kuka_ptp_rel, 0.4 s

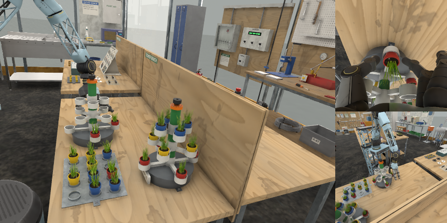R joints 25 34 11 119 -41 34 34, 585 -226 856, -6 -27 -96, 97 -24 0, 59, tips 0 -42 176, 30 118 162, 0 40 178, -30 119 162. Torso joints 476. Camera -15 -1368 1408, 69 62 -37, 69 -72 10

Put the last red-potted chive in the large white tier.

PTP_REL {A1 0.87, A2 -4.32, A3 2.30, A4 -0.22, A5 3.80, A6 4.22, A7 -3.31}
GRIP(60.4)
SET_index({index_x 0.0, index_y 1.8, index_z -1.3})
SET_ring({ring_x 0.0, ring_y 1.6, ring_z -1.0})
